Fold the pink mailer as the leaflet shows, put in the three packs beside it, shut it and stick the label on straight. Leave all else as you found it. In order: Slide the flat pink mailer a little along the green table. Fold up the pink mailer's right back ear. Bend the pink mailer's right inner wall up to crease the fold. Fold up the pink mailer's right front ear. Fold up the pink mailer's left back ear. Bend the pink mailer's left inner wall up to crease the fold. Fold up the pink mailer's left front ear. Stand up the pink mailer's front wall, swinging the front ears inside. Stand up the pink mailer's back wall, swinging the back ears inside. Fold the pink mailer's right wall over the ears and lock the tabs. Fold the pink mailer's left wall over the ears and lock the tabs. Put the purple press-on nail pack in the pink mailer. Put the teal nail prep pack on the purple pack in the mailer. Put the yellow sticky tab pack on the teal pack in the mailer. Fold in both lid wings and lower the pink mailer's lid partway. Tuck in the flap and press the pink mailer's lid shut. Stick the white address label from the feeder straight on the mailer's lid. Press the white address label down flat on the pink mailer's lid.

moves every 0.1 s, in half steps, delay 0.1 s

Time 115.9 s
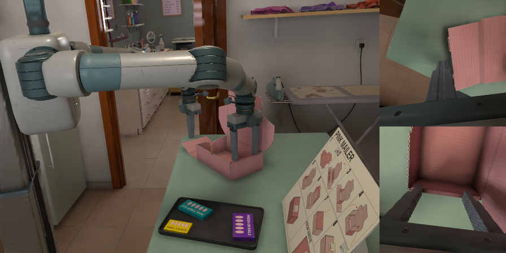C519 R544631535500600500585500553085e509533464 L493643621500600500552500415000e427550668

L508544483
L514518477
L515484476
L515456476
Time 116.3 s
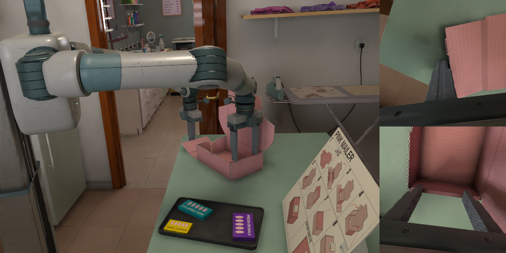C519 R544631535500600500585500553085e509533464 L494649619500600500552500415000e429555666

L517438474e521468493
L520432469e523466491
L525432463e532464484
L528436457
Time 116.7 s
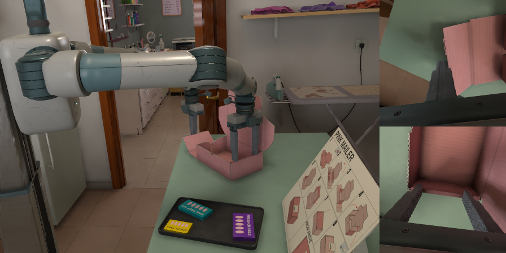C519 R544631535500600500585500553085e509533464 L497639614500600500552500415000e432550664

L532440450
L535444447
L538450442
L540458439
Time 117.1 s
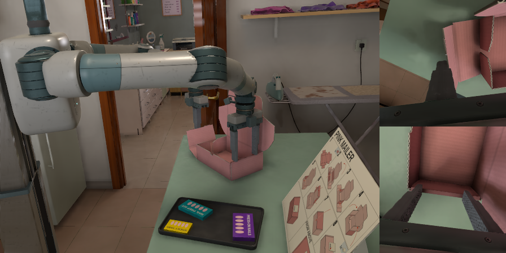C519 R544631535500600500585500553085e509533464 L502629606500600500552500415000e438545660

L542466435
L543474433
L543486430
L542498432e552500442
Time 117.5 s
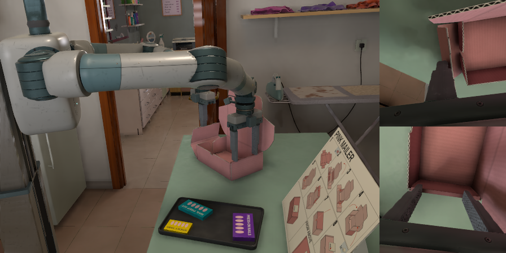C519 R544631535500600500585500553085e509533464 L509623594499600500552500415000e447543653

L538520442e543510447
L528542454500500500540e532522456
L521560467500500500540e522538463
L515566476500500500540e517538469
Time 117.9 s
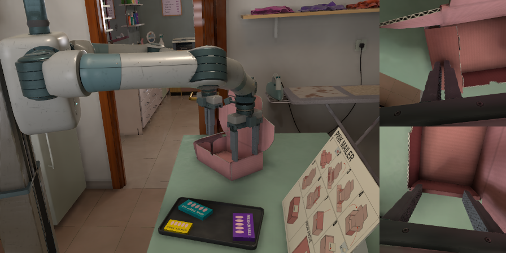C519 R544631535500600500585500553085e509533464 L515626585500600500552501415022e455544643

L513562479500500500518
L511554483
L507536487
hold
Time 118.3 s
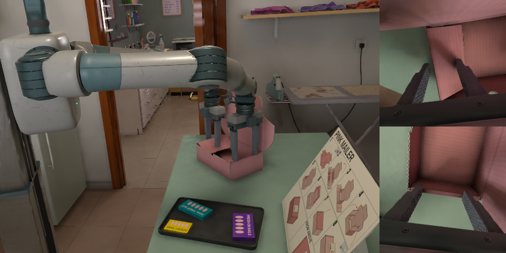C519 R544631535500600500585500553085e509533464 L517636581500600500552501415056e457550638

hold
hold
hold
L497514509507504504500
L493524516517510508490
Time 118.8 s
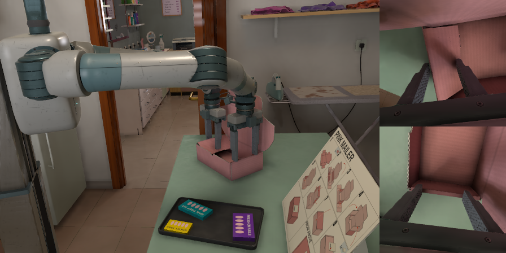C519 R545631535500600500585500553085e509533464 L517637580500600500552500415056e458551637

L492522523524518513500
L493510524527526512511
L495502528530530512500
L495496526530532512516
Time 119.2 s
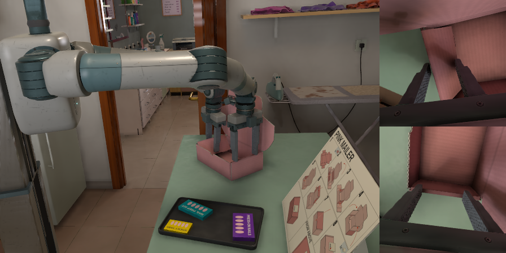C519 R545631535500600500585500553085e509533464 L516640583495599512544513411064e461551632

L497494523530534510500
L499494518528536508500
L502492513526538505500e521482464
L504492510524540504506e519482466
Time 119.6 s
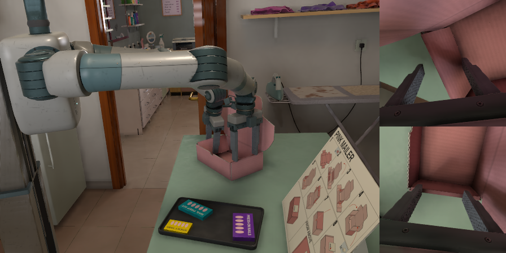C519 R545631535500600500585500553085e509533464 L516639587494595530524531408080e465549625

L504492510523540503500e517480472
L506492506523542500500
L506492506523542500500
L506492506523542500507
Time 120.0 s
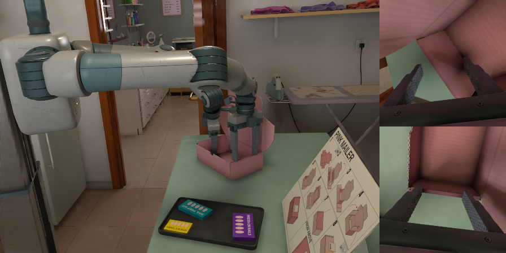C519 R545631535500600500585500553085e509533464 L517638587503590543502543410087e468545621

L507492507523540503500
L507492504521542501505
L507492504520542503500
L507496501517544503500
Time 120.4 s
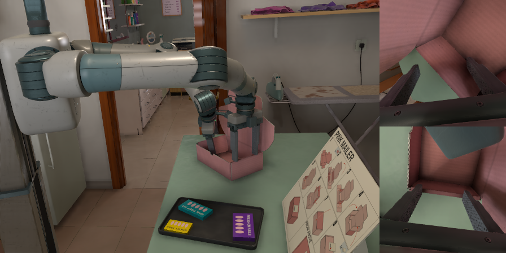C519 R545631535500600500585500553085e509533464 L519636587515584552481554418100e469542618

L507500501514544503500
L506502500510546504500e499482507
L506502500509546506500
L504502499509546506500
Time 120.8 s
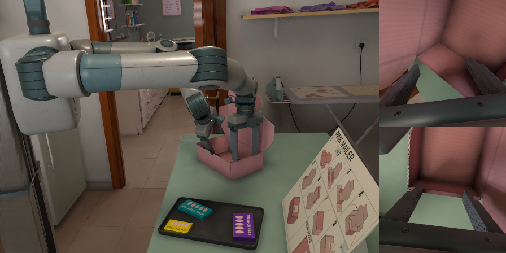C519 R545631535500600500585500553085e509533464 L521635585530580552461560430099e470539618

L504504499507544507500
L503504500507540507500
L500504503506528506500
hold
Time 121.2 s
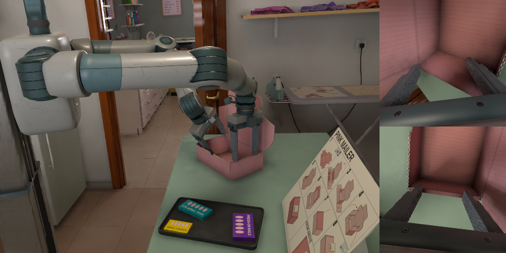C519 R545631535500600500585500553085e509533464 L523634583541580545443561445099e469536620

hold
L496504510503502503500
hold
hold
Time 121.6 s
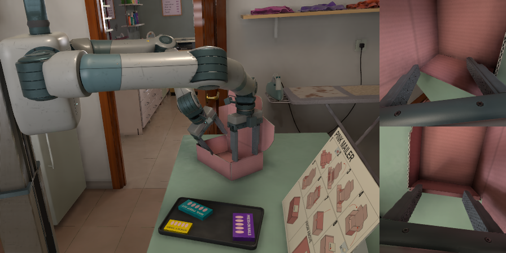C519 R545631535500600500585500553085e509533464 L523635583543579543439561449099e468536621

hold
hold
hold
hold
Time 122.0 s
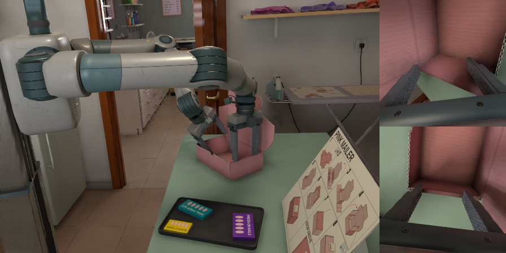C519 R545631535500600500585500553085e509533464 L523634583543579543439561449099e468536622

hold
hold
hold
hold
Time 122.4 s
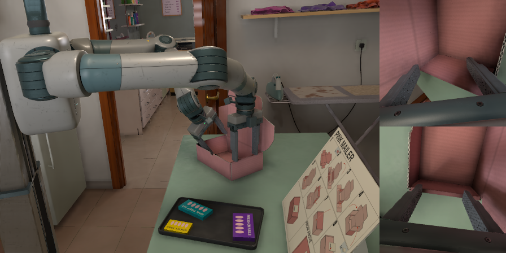C519 R545631535500600500585500553085e509533464 L523634583543579543439561449099e468536622

hold
hold
hold
hold
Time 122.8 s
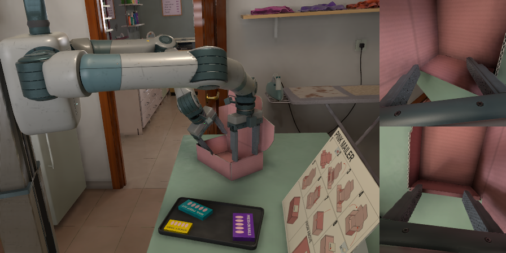C519 R545631535500600500585500553085e509533464 L523635583543579543439561449099e468536621

L497500506499500507500
L496496504497500511491
L496494507497498514500e499482504
L492494509497498514500
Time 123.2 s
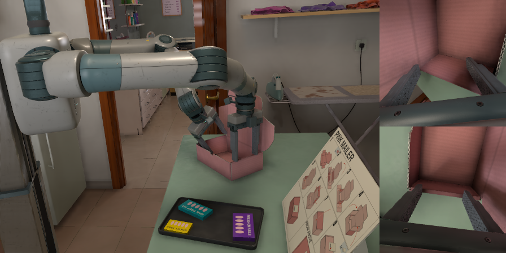C519 R545631535500600500585500553085e509533464 L523634583541581542438559448090e468535622

hold
L494500509500500506500
hold
hold
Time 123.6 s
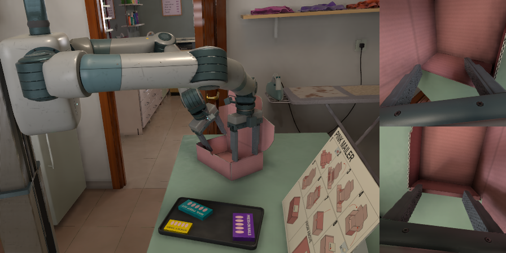C519 R545631535500600500585500553085e509533464 L522633584536584541435554447090e468533622

L504508501504498496500
L511516497508498489504
L513522498511500486500
L510522501511502486503
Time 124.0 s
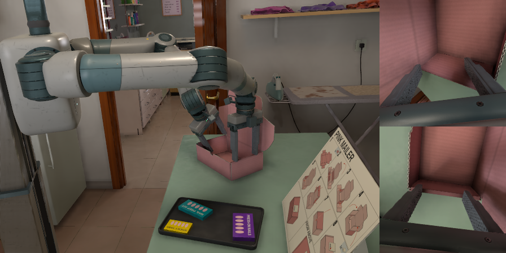C519 R545631535500600500585500553085e509533464 L523634583538582543437557447094e468534621

L501514507
L494506511504504499500
L490496516501504504500
L487494518500504508500
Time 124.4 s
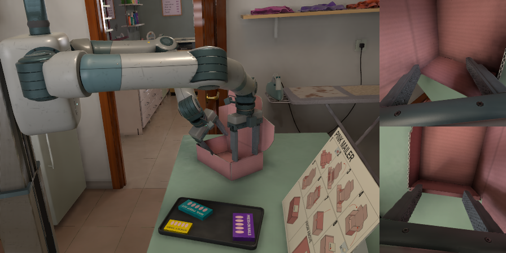C519 R545631535500600500585500553085e509533464 L524636584544577546440563451097e469537619

hold
L492502514503502506497
hold
hold
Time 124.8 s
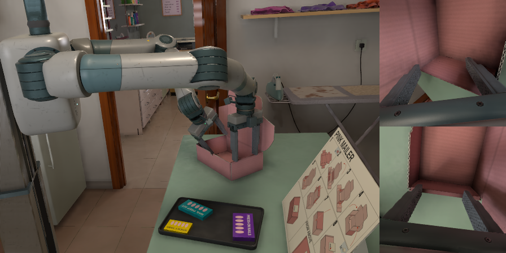C519 R545631535500600501585500553085e509533464 L523635584543579544438561451094e468535621

L494504511504500504500
hold
hold
hold
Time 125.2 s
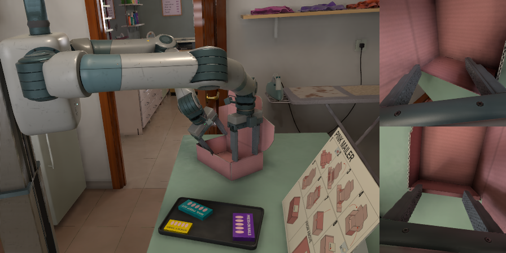C519 R545631535500600501585500553085e509533464 L523635584543579544437561451094e468535621

hold
hold
hold
hold
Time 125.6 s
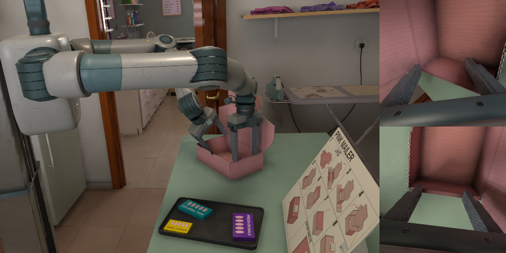C519 R545631535500600500585500553085e509533464 L523635585543579544437561451094e468535621

L496502510
hold
hold
hold
